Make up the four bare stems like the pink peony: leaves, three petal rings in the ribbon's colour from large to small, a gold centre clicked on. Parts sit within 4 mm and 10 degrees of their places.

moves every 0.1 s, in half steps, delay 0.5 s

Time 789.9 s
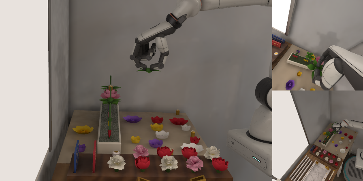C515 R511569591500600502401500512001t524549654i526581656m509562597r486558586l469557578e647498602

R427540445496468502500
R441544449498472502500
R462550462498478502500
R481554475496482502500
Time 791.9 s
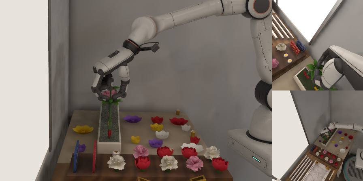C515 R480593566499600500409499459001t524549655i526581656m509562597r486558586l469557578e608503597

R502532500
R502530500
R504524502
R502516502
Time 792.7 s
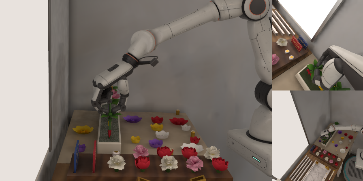C515 R480605566499600500409499459001t524549655i526580656m509562597r486558586l469557578e605504597

Rt500499500i500501500
Rt500498500i500502500
Rt500498500i500502500
Rt500497500i499503500
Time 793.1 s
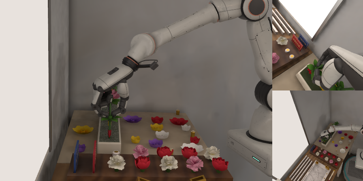C515 R480607566499600500409499459001t524549655i526580656m509562597r486558586l469557578e604504597

Rt500494500i499507500m500500503r500500503l500500502
R502498502i499508500m500499505
Rt500497500m500498505r500500503l500500502
Rm499499504r500500503l501500502
Rm499501504r500500503l501500502
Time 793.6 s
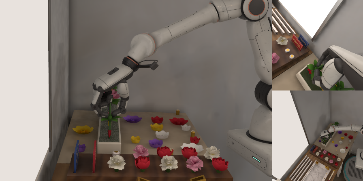C515 R480608566499600500409499459004t524547655i526583656m509562597r486558586l469557578e604504597

Rr500500503l501500502
hold
Rr500499502l501499501
hold
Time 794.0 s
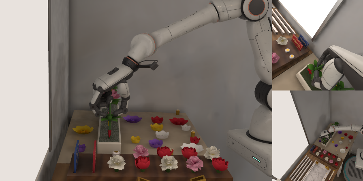C515 R480608566499600500409499459012t524542655i525591656m509561601r486558589l469557581e604504597

Rl500499501
hold
R502496500
R502488500
R502476502
R502458502
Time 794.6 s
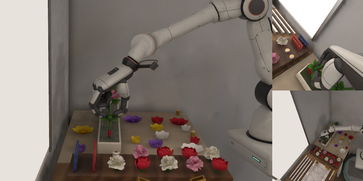C515 R480608566499600500409499459014t524542655i525592657m509562605r486557594l469556584e604504597

R504442504
R510432510
R517428519
R519432523
R519444523
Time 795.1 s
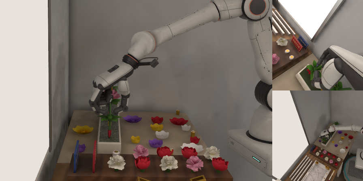C515 R480603566499600500409499459014t524542655i525592657m509562605r486557594l469555584e606504597

R515462517
R510478510
R504490504
R502496502
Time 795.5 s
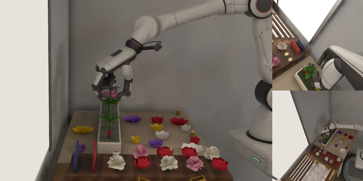C515 R483590568499600500409498459014t524542655i525592657m509562605r486557594l469555584e611502598

hold
hold
hold
Rt501496505i499505506m500500506
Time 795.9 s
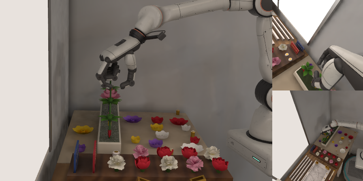C515 R485583571499600500409499459014t524542655i525592657m509562605r486557594l469555584e616500599

Rt500481517i497523519m499507532
Rt500463521i504542520m497539561
Rt498456513i508541511m498571560
R502498502t498464503i508526502m500569534
Rt498481498i506509499m504546508
Rt499493498i504506498m503521500
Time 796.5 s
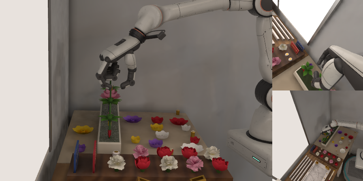C515 R485583571499600500409499459019t525539659i524596662m509561610r486557594l469555584e616500599

Ri502505499
hold
hold
Rt500499500
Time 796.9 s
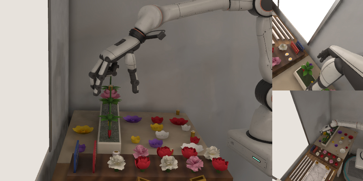C515 R485583571499600500409499459130t522488676i531644678m507635678r486557594l469555584e615500599

hold
hold
hold
hold
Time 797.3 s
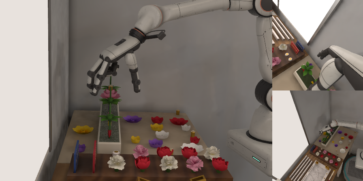C515 R485583571499600500409499459136t522484675i534649677m509649678r486557594l469555584e616500599

R510496510t500510501i500492501m500495500
R525494521500498500500t500516501i500486501m500489500
R546498538t500515501i500486500m500488500
R565506553500498500500t499512500i500488500m500488500
R575512564500496500500i500495500m500488500
R579518570500494498500i500495500m500495500
R582522572m500495500
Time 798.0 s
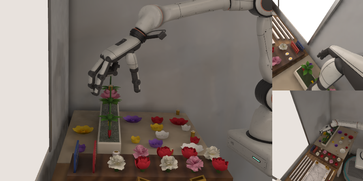C515 R487582574499600500409499458126t522494676i533640678m509643678r486557594l469555584e618500600

R580522572500496498500t501505500m500499500r500501498l501500499
R580526576502494498500t500501500m500498500r500501500l501500500
R576528574502494496500
R572532575502494496500r500500501
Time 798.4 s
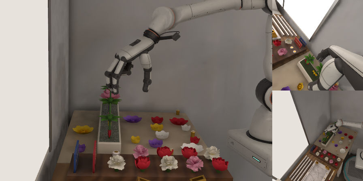C515 R500584585498600499410498456102t521506676i533629678m509629678r486557594l469555584e628498601

R568536579t500499500
R562544583502496496500
R556548583502494496500
R552552584502494496500
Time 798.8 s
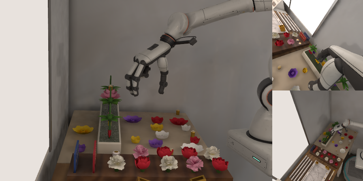C515 R517589601498600499412497453097t521508676i533627678m509627678r486557594l470555584e642498600

R550554584502494496500
R550554582
R554554582502496496500
R556556579502494496500
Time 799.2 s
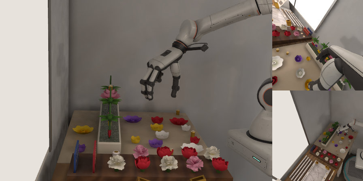C515 R533599620498600499414498449098t521507676i533626678m509627678r486557594l470555584e645498597

R554560574
R545562560502496496500
R534558544
R519546525
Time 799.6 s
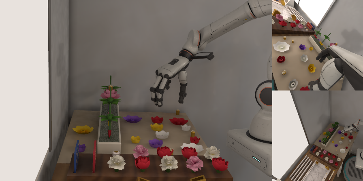C515 R542609636498600499415498447098t521507676i533626678m509627678r486557594l470555584e640498600

R508532510
R502516500
hold
R500498500
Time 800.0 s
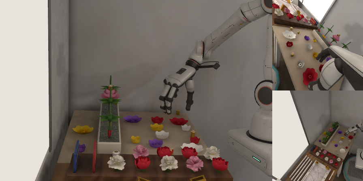C515 R553622650499600498417498444098t521507676i533626678m509627678r486557594l470555584e632498608

hold
hold
hold
R498500498
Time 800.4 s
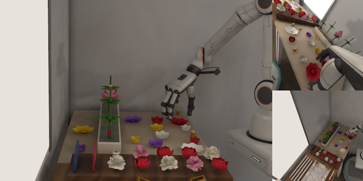C515 R555628652500600499417500444098t521507676i533626678m509627678r486557594l470555584e629499613

hold
R498498500
hold
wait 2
R502512498
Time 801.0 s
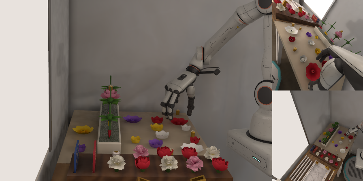C515 R554628652500600499417500444098t521507676i533626678m509627678r486557594l470555584e629499613

R502524498
R502526498
R500522500
R500514500
R500508498
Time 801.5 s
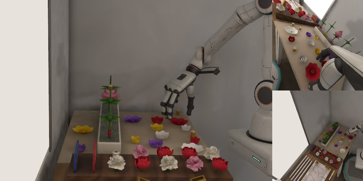C515 R554628653500600499417500444098t521507676i533626678m509627678r486557594l470555584e629499613

R502504498
hold
hold
Rt500504500i500496500m500497500
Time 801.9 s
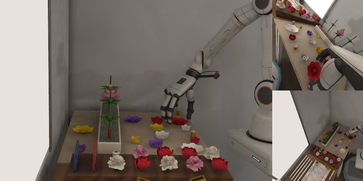C515 R554633652500600499417500444098t521507676i533626678m509627678r486557594l470555584e627499616

Rt500509500i500491500m500492500
Rt500513500i500487500m500488500
Rt500512500i500488500m500488500
Rt500501500i500499500m500501500r500500499
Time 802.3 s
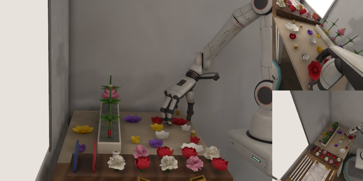C515 R554634652500600499417500444098t521507676i533626678m509627678r486557594l470555584e626500616

Rt501502500m500503500r500500497l500500498
R500496500r500500496l501500496
R500486500t500504500i500497500m500498500r500500496
R500470498r500501496l500501497
